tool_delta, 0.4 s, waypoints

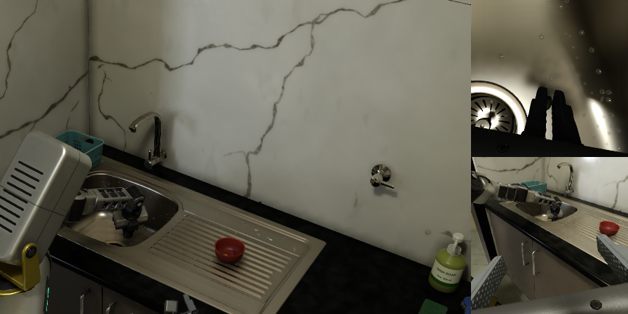R -65 941 1000, -26 22 94, 91 -26 32, 110. L -244 1341 1795, -11 95 30, 90 -3 43, 8. Camera 2021, 5 48 87, 99 -10 0

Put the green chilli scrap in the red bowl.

R500500501 L472527364490500529498
